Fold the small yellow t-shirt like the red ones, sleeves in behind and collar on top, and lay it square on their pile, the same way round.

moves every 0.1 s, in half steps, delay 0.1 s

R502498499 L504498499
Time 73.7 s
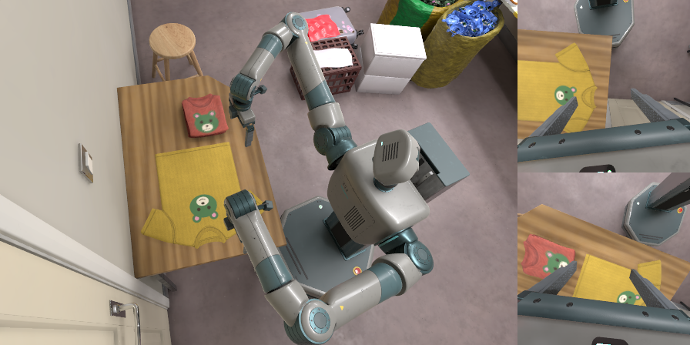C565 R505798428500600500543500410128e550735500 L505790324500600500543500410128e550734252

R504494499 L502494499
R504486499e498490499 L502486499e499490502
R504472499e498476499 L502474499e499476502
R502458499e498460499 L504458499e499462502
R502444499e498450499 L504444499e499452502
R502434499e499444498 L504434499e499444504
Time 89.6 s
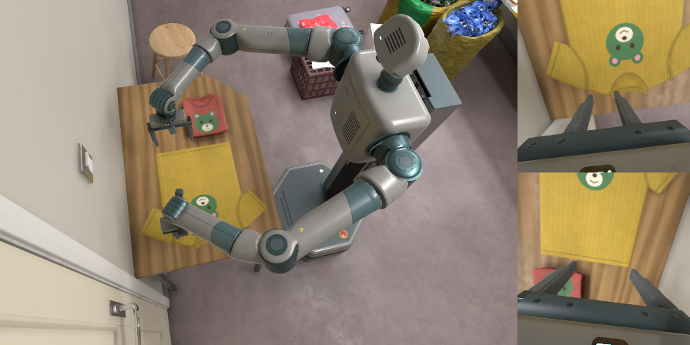C565 R438820426501600499403501477128e490741494 L457827331500600500597500523050e533737297

hold
hold
R502498500
hold
R504498501
R504496501
hold
R504496501
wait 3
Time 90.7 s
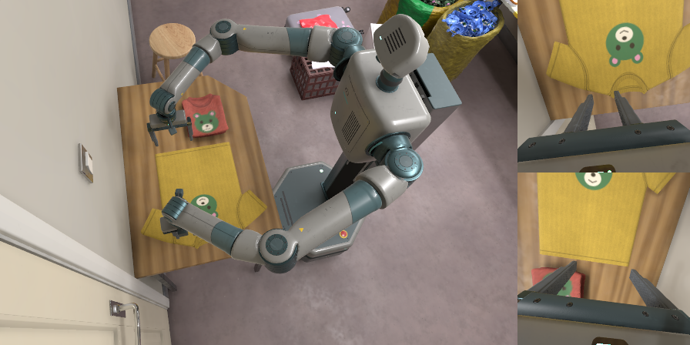C565 R438819426500600500403500477128e490741493 L457827331500600500597500524050e533737297

R498510500500500500482 L500506500
R494522499500500500460 L498514500
R490536497 L496522499
R486544496500500500478 L494528499
R487552494 L494534499
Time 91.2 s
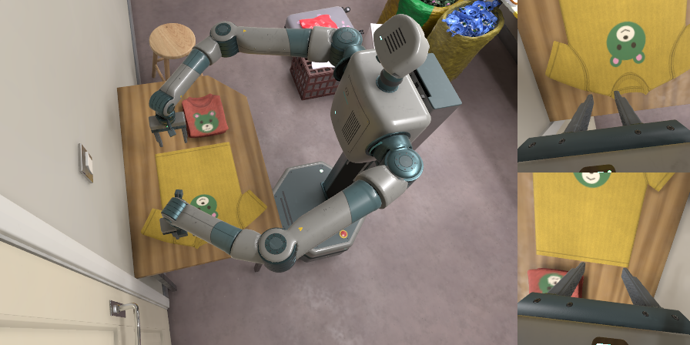C565 R437823426500600500403500477073e490742492 L457829331500600500597500523050e533738298

R486556496500500500486 L494538499
R488558496 L494540499
R490558498 L494540499
R492558499 L496542499
R492554499 L498540500
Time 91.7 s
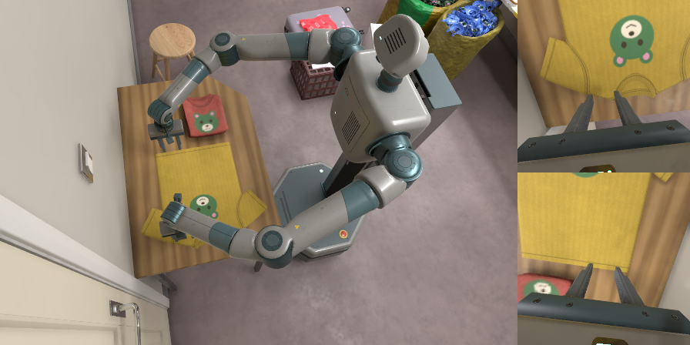C565 R434835425501600500403501477052e490748487 L455837331500600500597500523050e531743301

R496550499 L500538498
R498544500502500502497 L502534500
R500534500502500502497 L500528500
R502528498 L500522502
R500518498 L502516500
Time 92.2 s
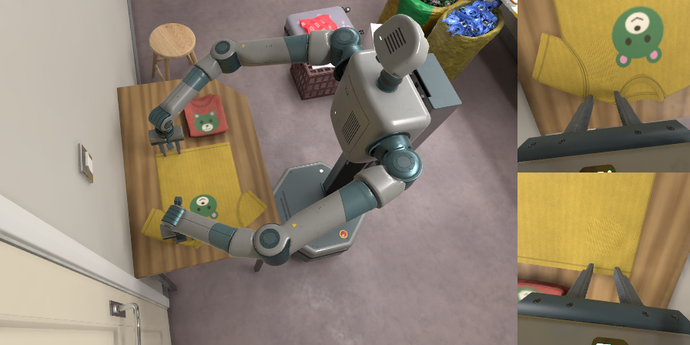C565 R433844425500600501403500477049e491754483 L454845331500600500597500523050e531748304

R500508500
hold
hold
hold
L502496500502502500500
hold
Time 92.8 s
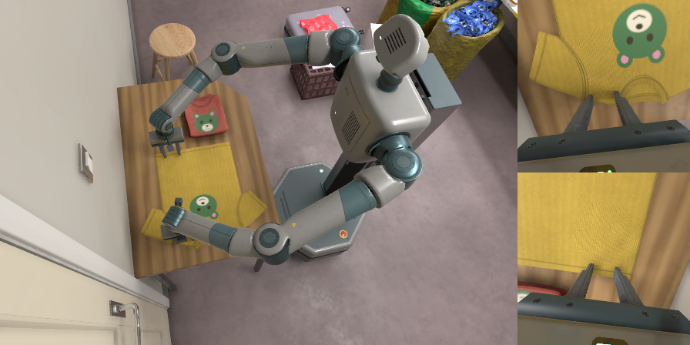C565 R432846425500600501403500477049e492755482 L454846331500600500597500523050e531749305

hold
L502498500500500500500
hold
hold
hold
